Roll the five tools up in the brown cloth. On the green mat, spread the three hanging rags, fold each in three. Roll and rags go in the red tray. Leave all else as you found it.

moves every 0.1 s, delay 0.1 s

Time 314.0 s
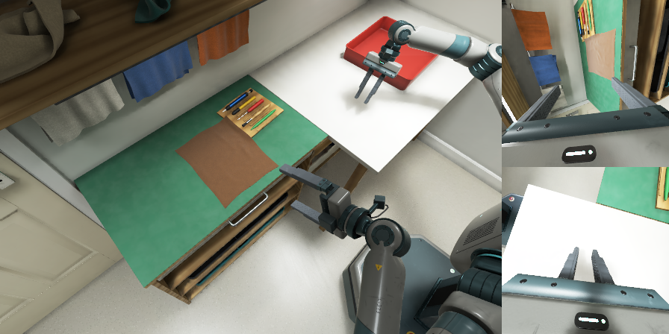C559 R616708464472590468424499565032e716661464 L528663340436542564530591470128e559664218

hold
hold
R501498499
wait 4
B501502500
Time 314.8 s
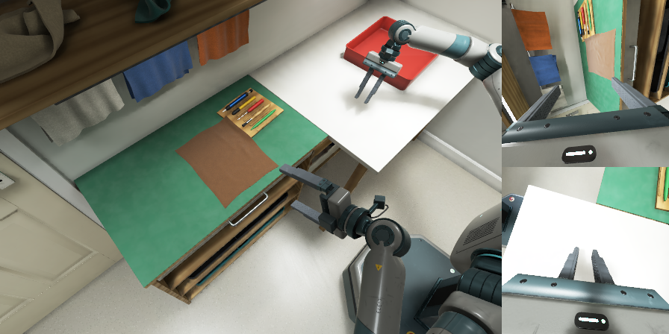C559 R616707464472590468424499565032e716661464 L528663340436542564530591470128e559664218

B505506500
B511512499
B517519498
B523526498
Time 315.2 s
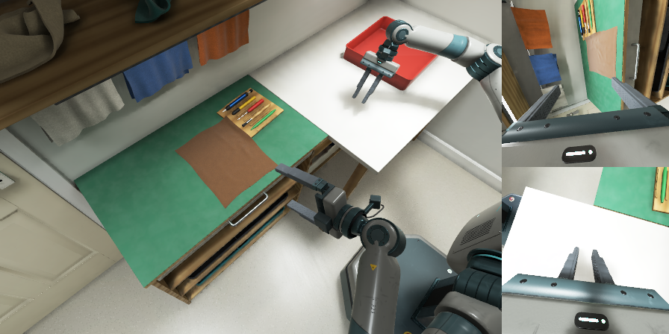C559 R612707464471590468425499566032e713661464 L524663341436542565530591470128e556664218

B527531498
B531536498
B536541498
B539545497
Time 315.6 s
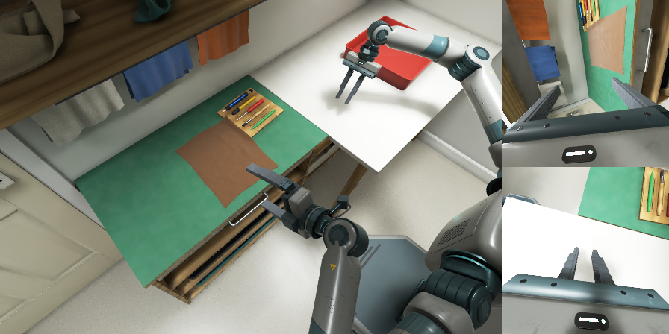C559 R593707463471590468425499566032e696661463 L504663340437542565529591470128e537664218

B542547496
B544550497
B545551497
B545552496
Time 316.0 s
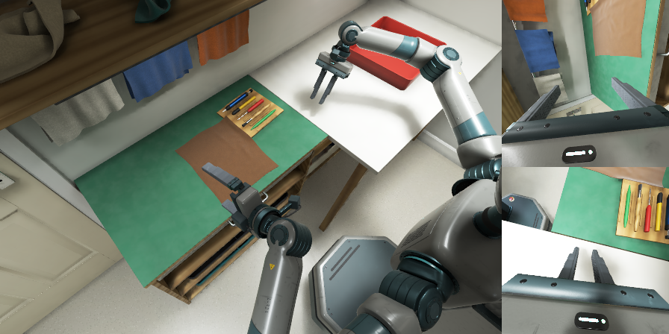C559 R566708463471590469426499567032e670661461 L476663341437542566529591470128e509664218

B545552496
B544551497
B542548497
B540545497
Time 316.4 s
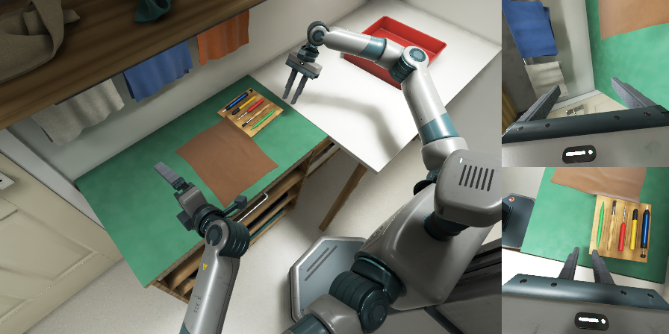C559 R538707462471591469426499568032e642661460 L446664341438542566529591469128e478664218

R503499500 B537542497
B533538498
B529533498
B524528498
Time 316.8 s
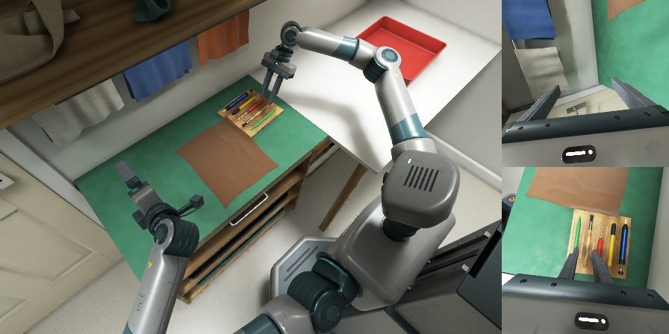C559 R515708462471591469427499568032e618661459 L422664342439542567529591469128e452664218

B519522498
B513515499
B508508500
R502499500500500500500
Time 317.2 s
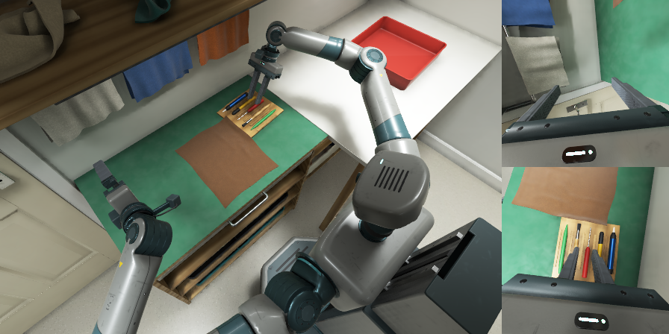C559 R505708462471591469427500569032e606661458 L411664342439542567529591469128e438664219

hold
hold
hold
hold
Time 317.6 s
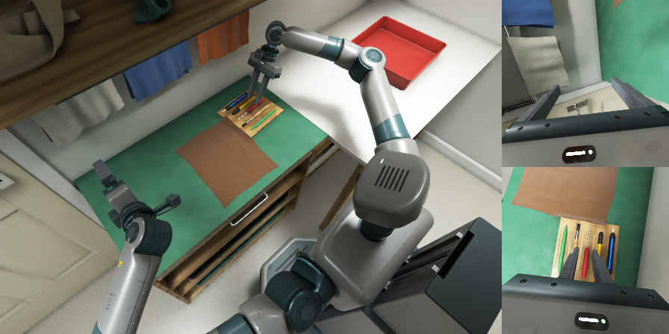C559 R505707462471591469427500569032e605661458 L411663343439542567528591469128e438664219

hold
hold
R501502501502500498500
R501505502505500496497
R501509503508500492500
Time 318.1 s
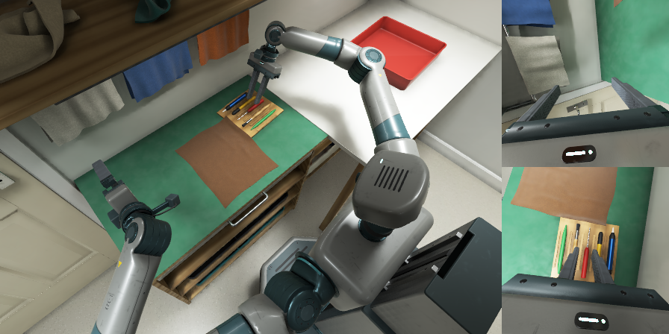C559 R504708462471591470427500569032e604661458 L411663343439542567529591469128e437664219

R501512504511500490500
R501514505513500488500
R501515505513500488500
R502517504510500490500
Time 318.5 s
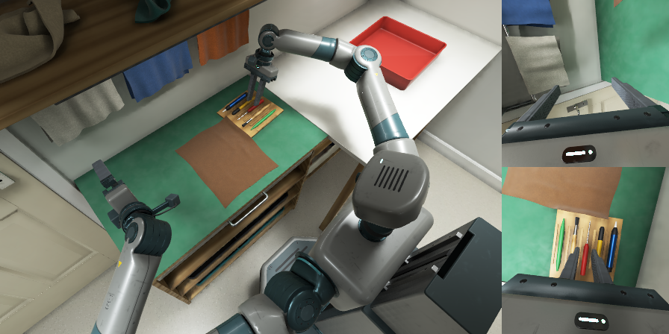C559 R504712464481596480427500568029e599658457 L411663343439542567529591469128e437664219

R502519503507500494500
R501518502e495502499
R501515501e498503500
Re498502500
